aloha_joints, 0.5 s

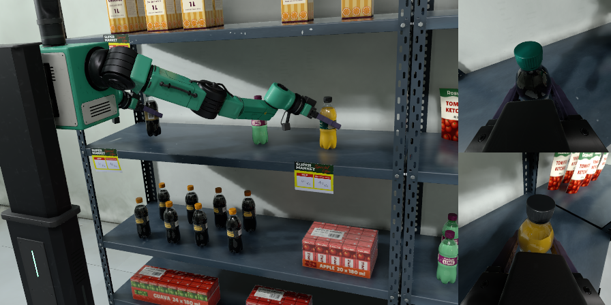R joints 49 43 -46 37 4 -40 74, 616 -627 945, 51 -68 -53, -80 -60 0, 57. L joints 28 38 -50 109 12 -47 39, 597 83 966, 78 -33 -53, -39 -92 0, 56. Torso joints 800. Camera -877 -943 1348, 86 41 -31, 41 -91 -8
[0.487, 0.656, -0.871, 1.895, 0.216, -0.821, 0.688, 0.69, 0.860, 0.747, -0.808, 0.650, 0.079, -0.698, 1.298, 0.71, 0.800]

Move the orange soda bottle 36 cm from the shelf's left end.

[0.484, 0.661, -0.869, 1.904, 0.215, -0.822, 0.690, 0.64, 0.839, 0.795, -0.773, 0.762, 0.104, -0.768, 1.264, 0.65, 0.800]
